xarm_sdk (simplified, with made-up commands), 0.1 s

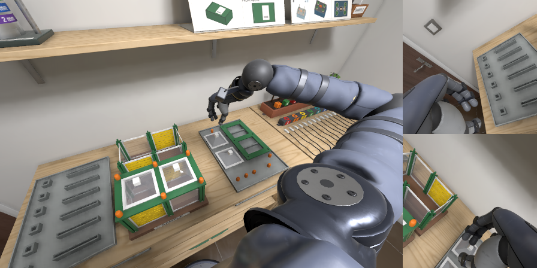R 421 -371 351, 1 0 -100, 100 1 1, 18, tips 15 30 125, 24 63 125, 6 64 125, -10 40 66, -21 39 60. L 420 370 351, 0 0 -100, -100 0 0, 18, tips 15 -30 124, 24 -63 125, 6 -64 126, -10 -40 66, -22 -39 59. Base. Head -38 44. Camera 115 -51 693, 57 -45 -69, -62 -78 0
right.set_servo_cartesian([421.1, -370.6, 351.0, 179.6, 0.1, 90.3])
right.set_gripper_position(163)
right.move_thumb(14.8, 30.1, 124.7)
right.move_index(23.8, 63.5, 125.3)
right.move_middle(5.9, 63.5, 125.3)
right.move_ring(-9.8, 40.0, 66.0)
right.move_little(-21.5, 38.7, 59.9)
left.set_servo_cartesian([419.9, 369.7, 351.0, -180.0, -0.1, -89.8])
left.set_gripper_position(160)
left.move_thumb(15.2, -30.5, 124.3)
left.move_index(23.8, -63.2, 125.3)
left.move_middle(6.4, -63.9, 125.7)
left.move_ring(-9.9, -40.2, 65.8)
left.move_little(-21.5, -39.5, 59.2)
base.move(0.0, 0.0, 0.0)
head.move(-38.5, 43.6)

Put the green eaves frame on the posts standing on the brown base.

right.set_gripper_position(497)
right.move_thumb(14.8, 4.1, 126.7)
right.move_index(22.8, 91.5, 128.3)
right.move_middle(6.0, 85.5, 128.3)
right.move_ring(-10.8, 43.0, 95.0)
right.move_little(-20.5, 36.7, 75.9)
left.move_thumb(15.2, -30.1, 124.3)
left.move_index(23.8, -63.3, 125.3)
left.move_middle(6.4, -64.7, 125.2)
left.move_ring(-10.0, -40.8, 65.0)
left.move_little(-21.3, -39.5, 58.9)
head.move(-38.4, 43.6)
